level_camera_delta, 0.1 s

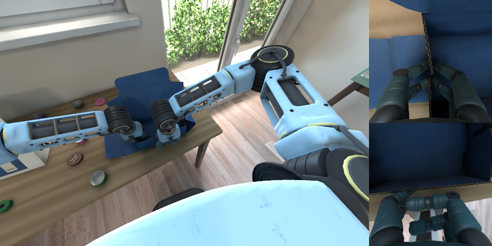R -60 494 248, 0 99 13, 95 -4 32, 0, tips 17 -32 133, 19 -21 85, -19 -22 80, -19 -50 129. L -223 514 284, -9 96 28, 94 -1 33, 0, tips 20 8 131, 19 -7 130, -19 -9 124, -19 6 128. Base. Head -20 55. Camera 535, 0 82 57, 100 0 0

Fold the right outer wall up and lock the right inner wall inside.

R499501501500500500500t500499500i500500500m500499500r500500500 L498507500500500501500t498486492i500508496m500511493r500503502 B500500500
